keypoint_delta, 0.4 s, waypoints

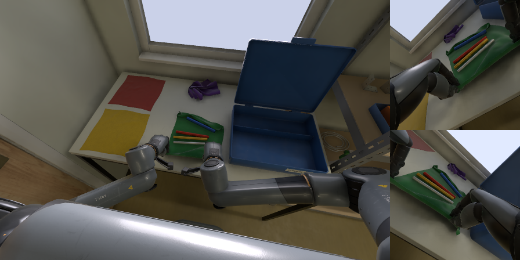R 56 638 294, 2 99 15, 14 -16 98, 0, tips 15 42 123, 24 49 124, 6 50 126, -13 47 121. L -128 645 320, 1 100 7, -17 7 -98, 0, tips 13 -46 121, 24 -50 125, 6 -53 128, -13 -47 121. Base. Head 10 56. Camera 1476, 0 83 56, 100 0 0

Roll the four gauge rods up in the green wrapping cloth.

R499504491500500503500500503t505526488i499483492m500490495r500500500 L498507494500501498500501498t506480491i499515493m500514492r500499500 B500500500
